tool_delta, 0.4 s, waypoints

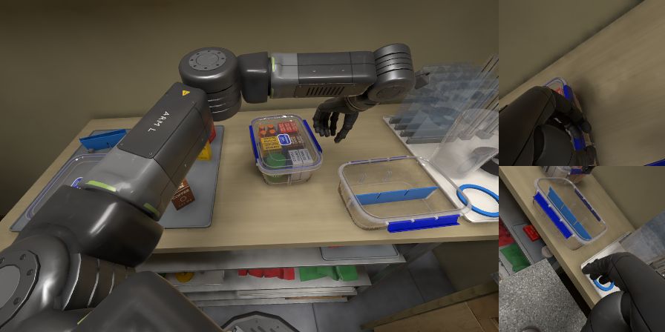R 567 321 57, 0 100 0, -44 0 90, 96, tips 15 -12 123, 21 106 124, 4 106 125, -13 107 122, -28 104 102. L 218 361 448, -2 100 -8, 24 -7 -97, 16, tips 15 -31 124, 22 -62 125, 4 -63 125, -13 -63 121, -28 -65 110. Base. Head 34 43. Camera 1341, -3 73 69, 100 4 0

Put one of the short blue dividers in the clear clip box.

R500500499t500500500i500500500 L389376493507501499501t500501500i500500500m500500500r500500500l500500500 B500500500
